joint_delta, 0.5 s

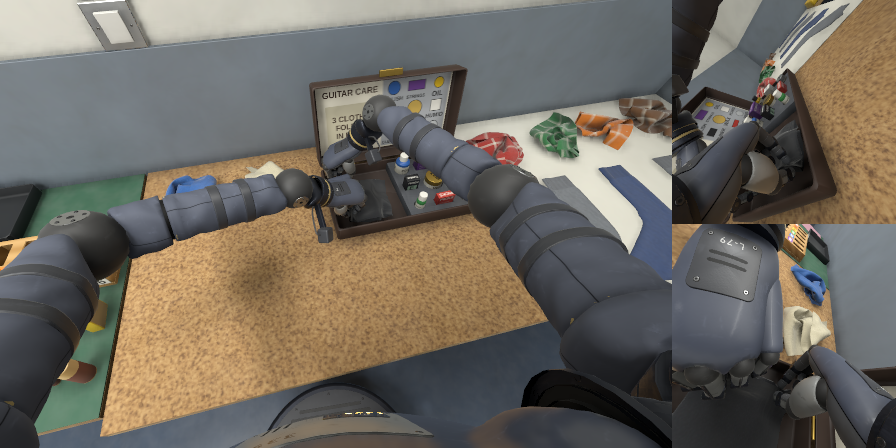R joints 65 15 -65 44 86 -67 -63, 655 -101 44, 1 -14 -99, 16 98 -13, 0, tips 15 37 124, 16 56 126, 6 43 73, -10 40 64, -21 39 59. L joints 66 15 -92 79 60 -30 -6, 557 -109 46, 25 -11 -96, -24 95 -18, 0, tips 15 -37 124, 16 -57 126, 6 -43 73, -10 -41 63, -21 -39 58. Torso joints 746. Base. Head -8 55. Camera 122 -10 626, 57 -8 -82, -14 -99 0

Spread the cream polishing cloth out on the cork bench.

R501500500500500499500506t500495500i500506500m500500502r500500502l500500501 L501500500500501499500505t500505500i500496500m500500501r500501503l500500500 E499500
